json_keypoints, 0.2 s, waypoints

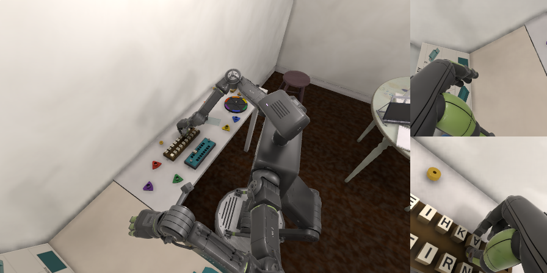R 555 -153 41, 3 0 -100, 96 -26 3, 7, tips 15 30 124, 15 60 126, 7 44 74, -10 40 65, -21 39 59. L 350 491 380, 0 0 -100, -100 0 0, 96, tips 15 12 123, 21 -106 124, 4 -106 125, -13 -107 122, -28 -104 102. Base. Camera 131 643 1087, 21 -60 -77, -94 -33 0
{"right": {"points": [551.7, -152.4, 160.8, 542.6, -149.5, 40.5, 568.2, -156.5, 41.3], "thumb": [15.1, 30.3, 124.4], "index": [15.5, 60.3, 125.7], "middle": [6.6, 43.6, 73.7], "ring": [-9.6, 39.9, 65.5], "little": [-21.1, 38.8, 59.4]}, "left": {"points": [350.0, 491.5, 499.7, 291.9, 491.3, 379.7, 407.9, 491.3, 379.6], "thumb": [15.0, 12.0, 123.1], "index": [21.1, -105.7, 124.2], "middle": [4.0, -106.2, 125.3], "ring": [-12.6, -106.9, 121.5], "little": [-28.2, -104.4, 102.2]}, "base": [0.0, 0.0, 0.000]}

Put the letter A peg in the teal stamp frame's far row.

{"right": {"points": [551.7, -152.5, 170.8, 545.8, -150.4, 50.6, 565.0, -155.7, 51.2], "thumb": [17.0, 47.1, 118.6], "index": [18.4, 44.9, 119.8], "middle": [6.6, 43.5, 72.2], "ring": [-9.5, 39.9, 63.0], "little": [-20.6, 38.8, 56.9]}, "left": {"points": [349.3, 491.1, 499.9, 291.4, 491.1, 379.9, 407.4, 491.0, 379.9]}, "base": [-0.2, 0.4, 0.001]}
